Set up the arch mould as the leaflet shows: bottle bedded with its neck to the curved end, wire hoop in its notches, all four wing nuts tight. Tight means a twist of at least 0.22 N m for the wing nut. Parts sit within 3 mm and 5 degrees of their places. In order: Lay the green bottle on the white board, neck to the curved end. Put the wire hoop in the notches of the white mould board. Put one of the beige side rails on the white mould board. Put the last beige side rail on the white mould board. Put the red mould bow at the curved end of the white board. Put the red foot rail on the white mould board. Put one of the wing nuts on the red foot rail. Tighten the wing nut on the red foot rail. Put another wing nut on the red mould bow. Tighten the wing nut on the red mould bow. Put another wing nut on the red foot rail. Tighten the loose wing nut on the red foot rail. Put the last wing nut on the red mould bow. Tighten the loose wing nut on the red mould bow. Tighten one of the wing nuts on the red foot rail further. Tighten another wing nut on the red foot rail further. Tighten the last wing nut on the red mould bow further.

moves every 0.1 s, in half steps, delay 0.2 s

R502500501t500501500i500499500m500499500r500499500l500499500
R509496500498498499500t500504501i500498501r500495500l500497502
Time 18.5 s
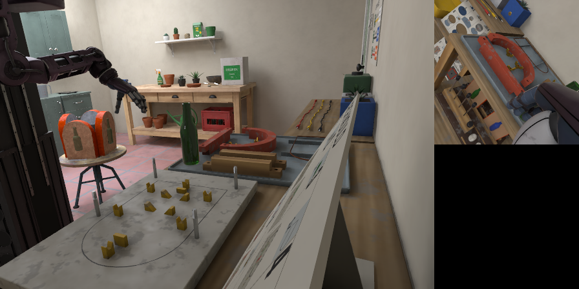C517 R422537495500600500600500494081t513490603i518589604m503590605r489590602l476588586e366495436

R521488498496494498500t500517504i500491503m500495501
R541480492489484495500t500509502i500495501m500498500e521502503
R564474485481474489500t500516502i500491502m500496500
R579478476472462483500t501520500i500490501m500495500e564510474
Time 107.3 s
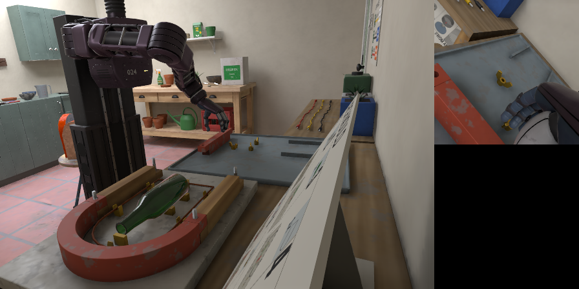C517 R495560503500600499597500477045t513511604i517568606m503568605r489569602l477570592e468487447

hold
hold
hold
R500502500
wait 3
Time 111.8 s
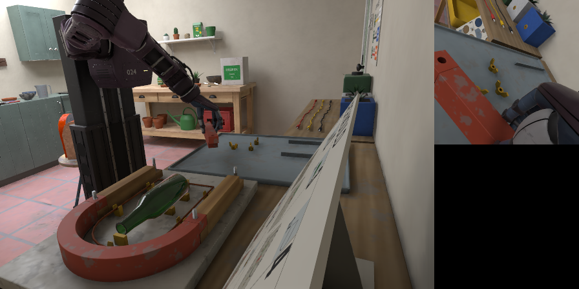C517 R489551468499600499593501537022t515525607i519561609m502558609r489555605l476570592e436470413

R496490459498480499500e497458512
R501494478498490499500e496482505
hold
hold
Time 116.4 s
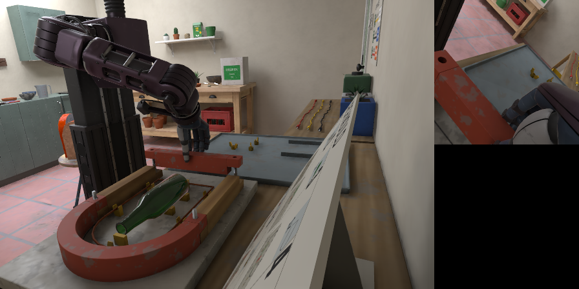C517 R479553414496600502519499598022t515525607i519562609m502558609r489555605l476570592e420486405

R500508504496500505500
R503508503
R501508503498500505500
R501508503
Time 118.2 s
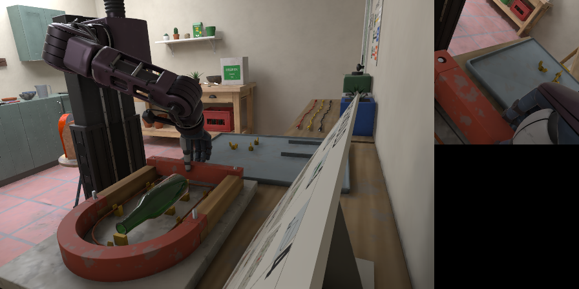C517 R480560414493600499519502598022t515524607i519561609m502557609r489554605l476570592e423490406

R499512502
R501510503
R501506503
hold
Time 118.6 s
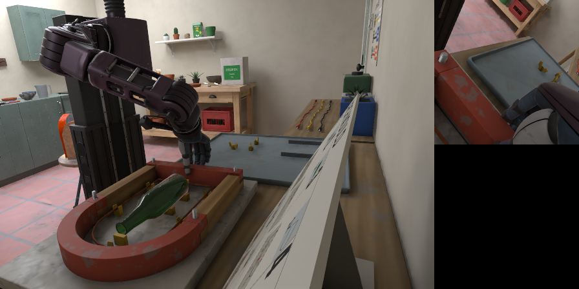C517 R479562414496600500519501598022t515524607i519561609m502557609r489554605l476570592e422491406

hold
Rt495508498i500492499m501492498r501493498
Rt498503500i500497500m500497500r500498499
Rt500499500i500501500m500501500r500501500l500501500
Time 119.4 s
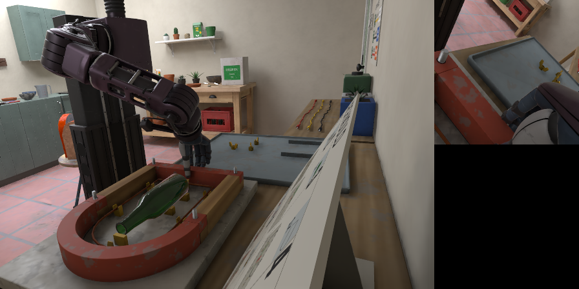C517 R479563414496600500519501598027t515520607i518562609m503559609r489556604l476572592e422491406

R498456504t498491498i500509497m501506498r501510498l501508496
R499462502t499497500i500501499m500501499r500504499
R499474502i500496501l500497502
Rt500502500i500495500l500494503
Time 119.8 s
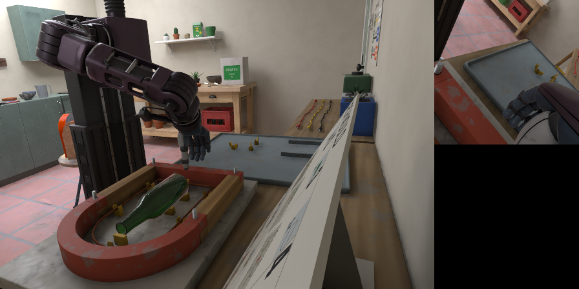C517 R479555414496600500519501598050t513509604i517573605m503569606r490569602l477585587e421487405

R501494503m500499500l500495503
Rl500492503
Ri500499500l500491502
R498500504l500492501
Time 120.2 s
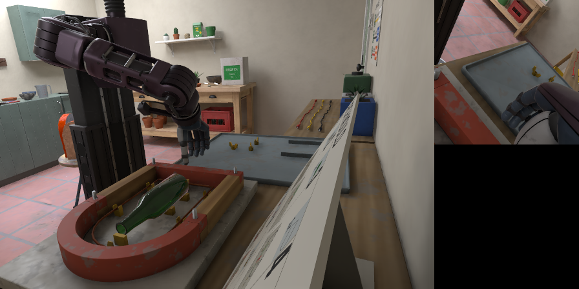C517 R479554414496600500519501598045t513511604i517568605m503568606r489568602l477580590e420486405

Ri500501500m500499499l501494500
Rt499495501i499506501m500491496r500494499l500498499
Rt500488501i498514501m501478484r501478490l502487497
Rt500482499i496516499m501472469r502469473l504471483
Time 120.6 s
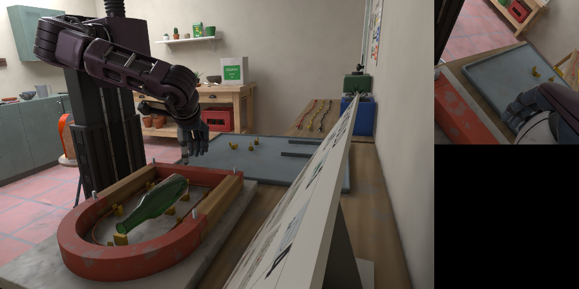C517 R479554414496600500519501598045t513510604i517570606m503565604r489567602l478565594e420486405

Rt500484498i496514497m501480464r502472462l504468464
Rm501491474r501487465l502481463
Rt500495499r501497479l501496474
Rm501499496l500501491
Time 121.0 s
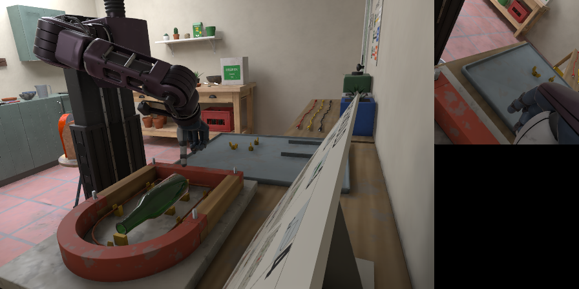C517 R479554414496600500519501598057t512492604i513586604m504538570r491534570l482532569e420486405

Rr500500498l501500497
Rl500500498
hold
Rl500500499
Rl500501499
hold
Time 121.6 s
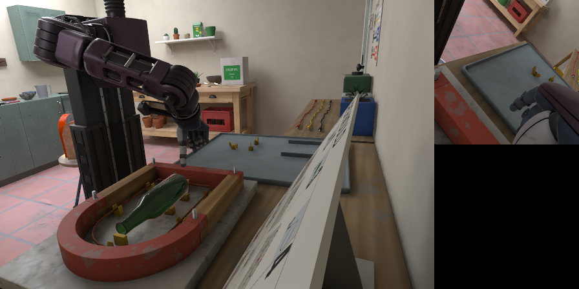C517 R479554414496600500519501598061t512489603i513589603m506537563r491534556l482533550e420486405

hold
Re494518499
Re489530500
Re487536501
R503498508500504500500t500512501i500482502
R511500520500512500500
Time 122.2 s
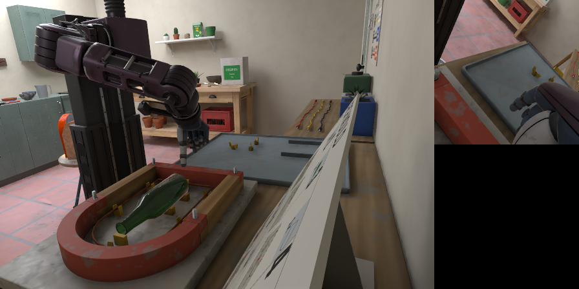C517 R479554414496600500519501598061t512489603i513589603m506537563r491534556l482533550e419489405

R523502541500528500500t500514501i500485501
R539506565499548497500t500512500i500489500
R552508585499564497500t500513500i500489500e493494497
R560510597499572497500t500512500i500490500e509484500
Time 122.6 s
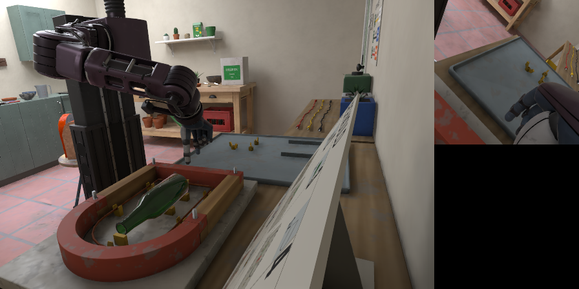C517 R482554419495600500531501595038t513503605i512571605m506537563r491534556l482533550e418492405

R560508597499572497500t500510500
R556508591499566497500t500506499i501491498m500500499r500500499
R550506584500560496500t500501500i500499500
R546506578502556496500t501506499i501492499e557472519
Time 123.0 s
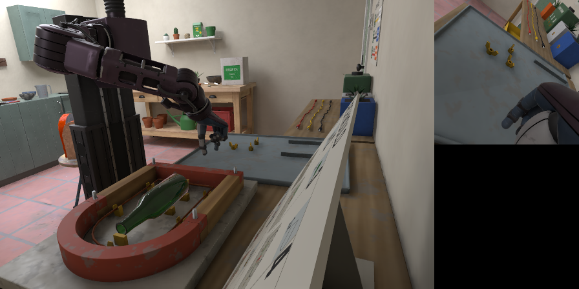C517 R493557436496600501570502572019t513517605i513560605m506537563r491534556l482533550e419489405

R543504576501552498500t500501500i500503501e546502519
R542506573501552498500e540542522
R547508580498560499500e549564533
R559508590497568497500e570570553
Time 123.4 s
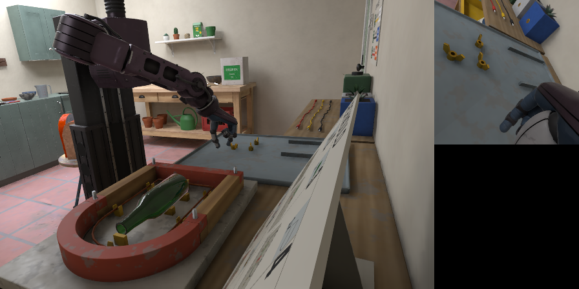C517 R502558450497600502591502542013t513520604i513556605m506537562r491534555l482533550e429485408

R567508600497576497500e589570575
R567510604497578497500e598564594
R561512599498574499500e598554609
R554516590498568499500e594528614
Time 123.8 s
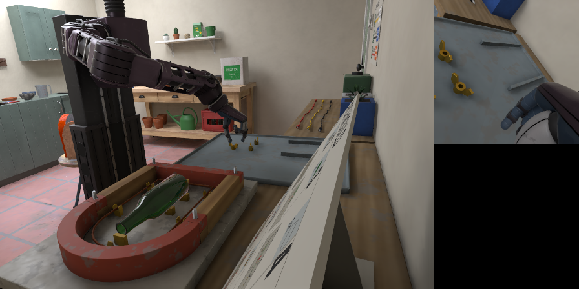C517 R513560467499600501600501499016t513519604i513559606m506537562r491534555l482533550e441497418

R543520572498554499500e576502600
R532522551496538498500e558492581
R516520529496522498500e531496549
R506516511498510499500e515502526
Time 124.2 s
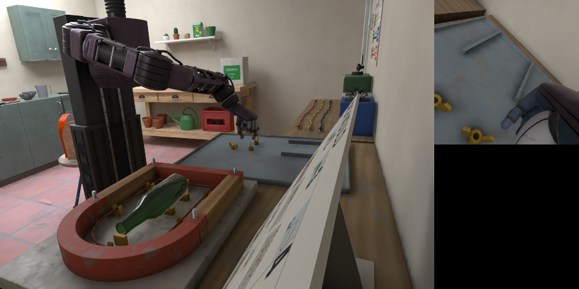C517 R523563483500600501591501459016t513519604i513559606m506537562r491534555l482533550e459504438

R500510504
hold
hold
hold
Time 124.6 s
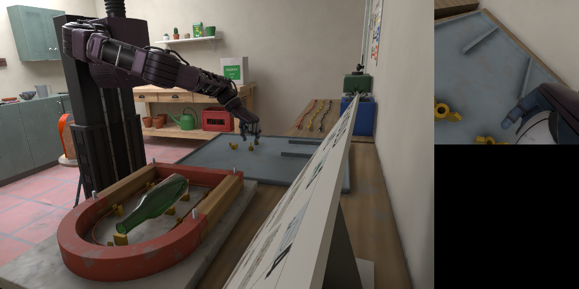C517 R524566486500600500588500453016t513519604i513559606m506537562r491534555l482533550e463503445

R500502500
R501506498
R501516498
R501522498
R501526498
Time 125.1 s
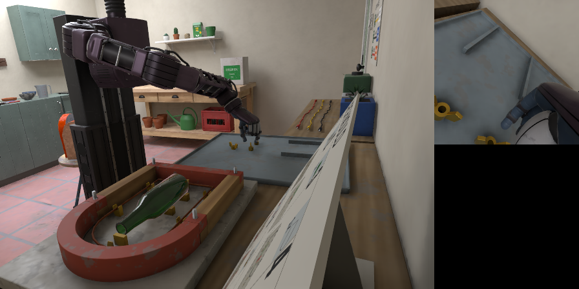C517 R524567485500600500588500453016t513519604i513559606m506537562r491534555l482533550e463504445

R500526500e493524506
R499520502e493526506
R499512502e490524502
R499506502
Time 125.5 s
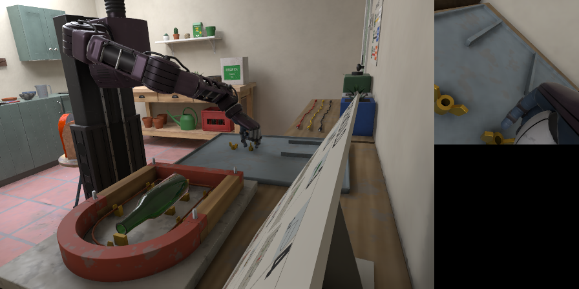C517 R525572485500600500588500453016t513519604i513559606m506537562r491534555l482533550e462507446

hold
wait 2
Rt500504500i500495500
hold
Rt500504500i500494500m500500501
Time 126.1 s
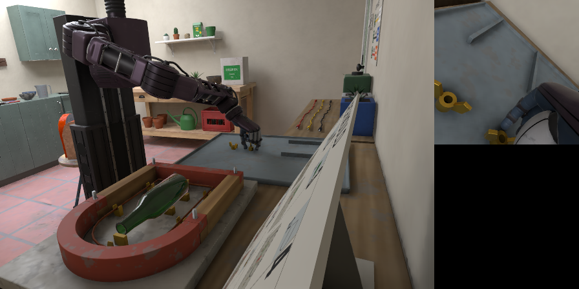C517 R525573485500600500588500453016t513519604i513559606m506537562r491534555l482533550e461510446

Rt500504500i500494500
Ri500494500
Rt500503500i501494500
Rt500499500i500498499
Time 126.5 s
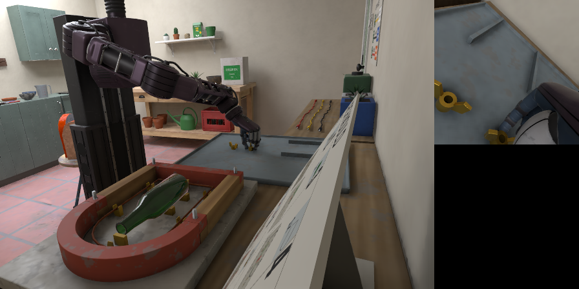C517 R525573485500600500588500453007t513524604i513552606m506536563r491534555l482533550e461510446

Rt500505499i501493498m500500499
Rt501511497i502488496m500500497r500500498l500500498
Rt501516495i502486494l501500498
Rm500500497r500500497
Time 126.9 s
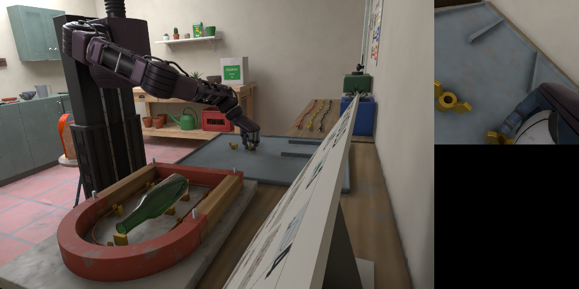C517 R525573485500600500588500453006t513524604i513550606m506537563r491534555l482533550e461510446

Rt501516495i502486494m500500497l501501498
Rr500500498l501500498
Rt502515495m500500497r500500498l500500498
hold
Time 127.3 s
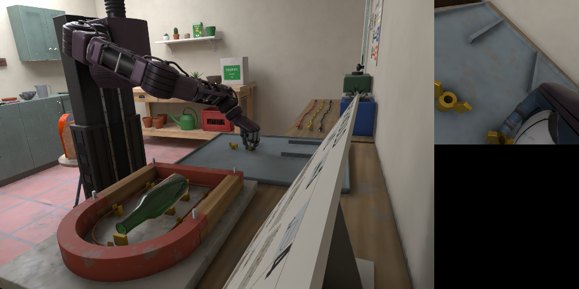C517 R525573485500600500588500453004t513526604i513549605m506537559r492534552l482533548e461510446

Rm500500497r500500498l500500498
R499496502
R499488502m500500498r500501498l500501498
R496476498
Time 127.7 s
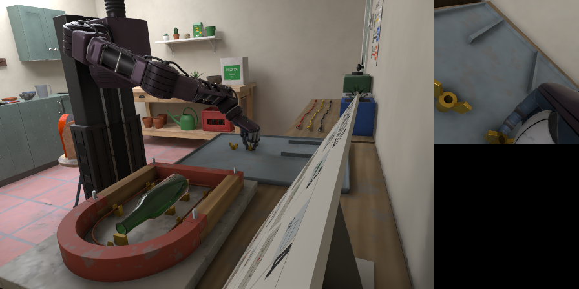C517 R525573485500600500588500453004t513526604i513549605m506537556r492533550l482533546e461510446

R490462493m500501498r500501498e503462477
R474456480500496500500e502440461
R455454464500490500500e489428440
R430460445500486500500e462442418
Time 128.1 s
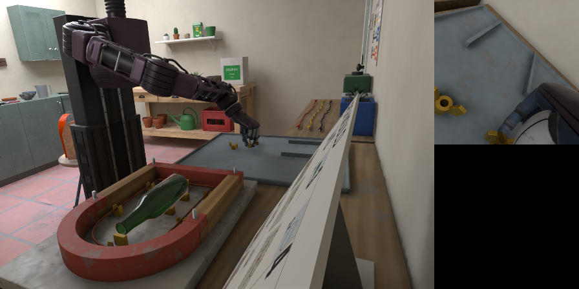C517 R524568484501600500588500453005t513526604i513549605m506537553r492534548l482534544e461504442

R410466427500482500500e430462397
R395472416500480500500
R390474412500478500500
R390474412498478499500
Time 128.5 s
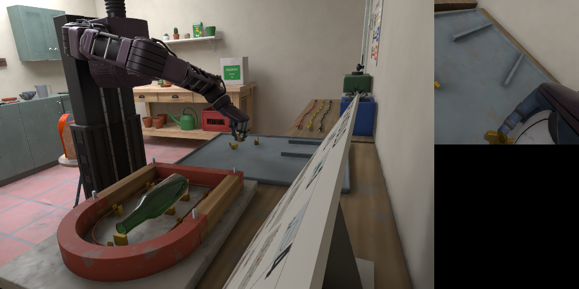C517 R513562475501600500592499460005t513526604i513549605m506538553r492534548l482534544e455496430

R390474412497478501500e367460415
R390474412497478501500e353454426
R390474412500478500500e338454441
R390474412500478500500e326454458
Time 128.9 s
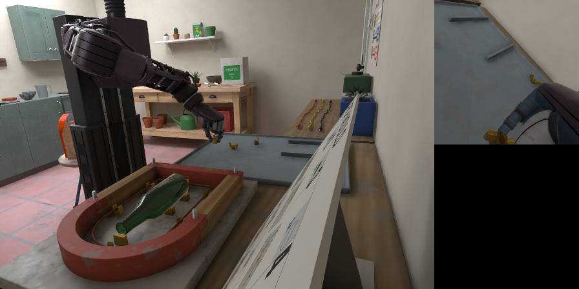C517 R492557457502600499596498474005t513526604i513549605m506538553r492534548l482534544e432491410

R389474411500478500500
R396478419500478500500
R404484425500480500500e329492520
R424494440500484500500e363506527
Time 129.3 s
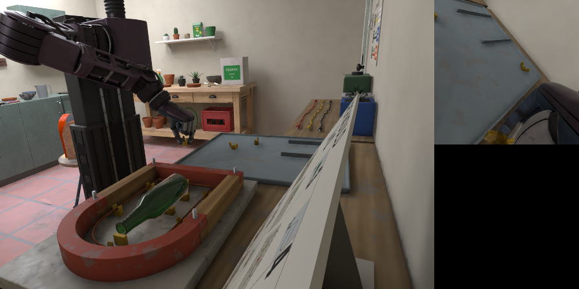C517 R471552440503600499599497488005t513526604i513549605m506538553r492534548l482534544e400482401

R444506453500490500500e405510526
R468514473500494500500e449508517
R486516487e481508509
R496512498499498502500
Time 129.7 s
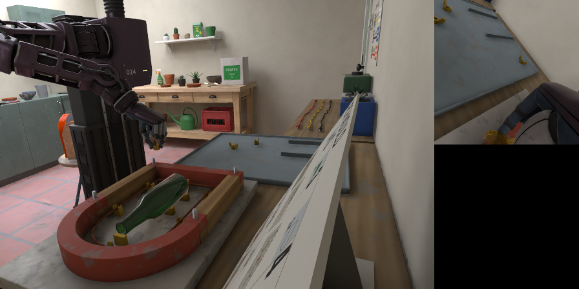C517 R456550427504600500600496499005t513526604i513549605m506538553r492534548l482534544e373482405

hold
hold
hold
hold
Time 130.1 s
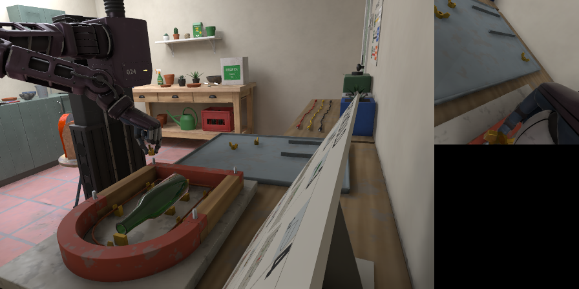C517 R454553425503600500600497501005t513526604i513549605m506538553r492534548l482534544e371483406

hold
R502500501
R504500502
hold
R502500501
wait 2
